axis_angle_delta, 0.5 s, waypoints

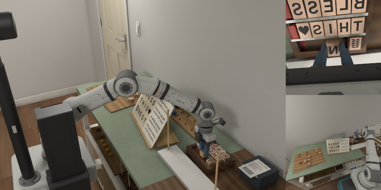R -247 -626 71, -1 0 -100, -100 3 1, 27. Base. Camera -1179 66 978, 82 -34 -46, -41 -91 -5

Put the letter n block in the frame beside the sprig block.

position: -0.2 -0.2 -1.2; gripper: 0.0
base: 0.0 0.0 0.0
